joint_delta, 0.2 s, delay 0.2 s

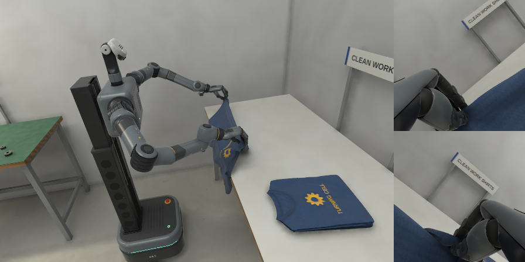R joints 28 72 -52 110 -14 -41 95, 650 -259 965, 56 1 -83, 83 -1 56, 0, tips 15 36 124, 24 49 124, 6 49 125, -13 46 120. L joints 54 82 -79 86 -55 -11 151, 698 327 968, 55 -9 -83, -82 14 -56, 1, tips 16 -36 124, 24 -53 125, 6 -54 126, -13 -48 121. Torso joints 661. Base. Camera 341 -1249 1655, 7 86 -51, 98 -14 -11

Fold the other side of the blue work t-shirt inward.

R539453469434536512468500t503522492i499489496m500493496r500500500 L453412583391496570449499t503479492i499512495m500508496r499499500 B500500500
